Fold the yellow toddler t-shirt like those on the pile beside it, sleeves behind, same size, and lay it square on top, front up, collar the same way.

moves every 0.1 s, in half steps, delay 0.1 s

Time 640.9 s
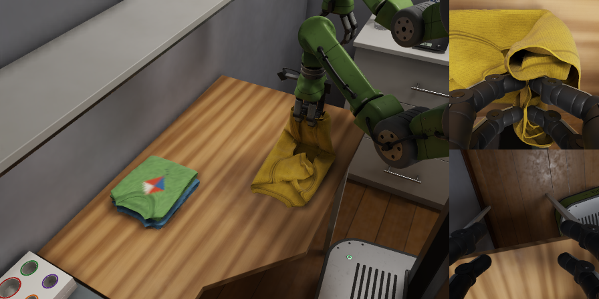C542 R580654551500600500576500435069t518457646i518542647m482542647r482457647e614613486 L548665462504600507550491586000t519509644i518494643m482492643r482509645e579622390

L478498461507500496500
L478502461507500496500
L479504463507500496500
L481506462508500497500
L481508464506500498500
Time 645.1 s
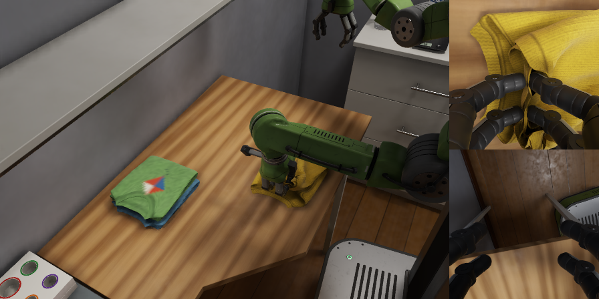C542 R580654551500600500576500435069t518457646i518542647m482542647r482457647e614614486 L527690426516595528547467582000t519509644i518494643m482492643r482509645e587628376

L501502489
L501502491498500501500
L499502492t500474484i500534476m500536475r500462472
L501500496495500504500t500476486i500532478m500534478r500464475
L501500497491500505500t500477487i500531480m500532479r500465476
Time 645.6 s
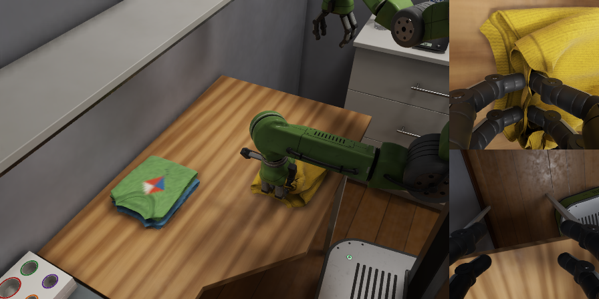C542 R580654551500600500576500435069t518457646i518542647m482542647r482457647e614614486 L527691424516595527547469583000t519509644i518494643m482492643r482509645e588628376

L501500497489500506500t500483491i500523487m500525486r500473484
L499500498491500505500t500496499i500505499m500507498r500492496
L499500498491500505500t500506502i500491503m500493502r500505501
L499500496490500508500t500508502i500489503m500491503r500508501
L501500496490500508500t500510502i500486503m500488503r500510501
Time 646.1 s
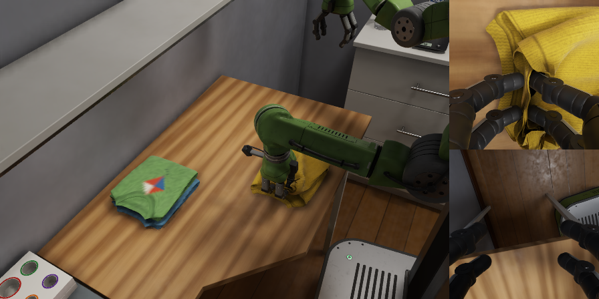C542 R580654551500600500576500435069t518457646i518542647m482542647r482457647e614614486 L527691424511598518548479585005t519512645i518490645m482489645r482511646e588628376

L501500496489500506500t500504501i500493501m500494501r500506501
L501500496491500505500t500503500i500496500m500496500r500504500
L499500496493500504500t500503500i500498500m500497500r500503500
L498500494493500504500i500498500m500498500
L498500494493500504500i500498500m500498500
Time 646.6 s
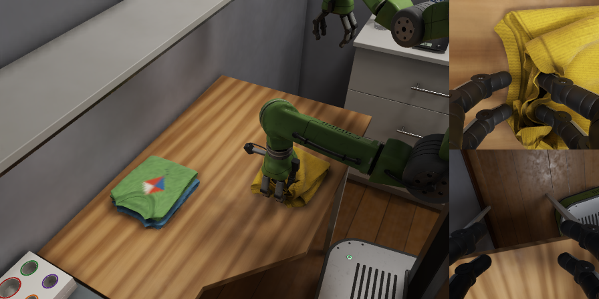C542 R580654551500600500576500435069t518457646i518542647m482542647r482457647e614614486 L526692423506599510549488586024t519521646i518480646m482480647r482520646e588628375

L500500494495500504500r500501500
L499500492494500502500t500501500r500501500
L497500491
L494500489i500499500m500499500r500501500
L494498487499500503500
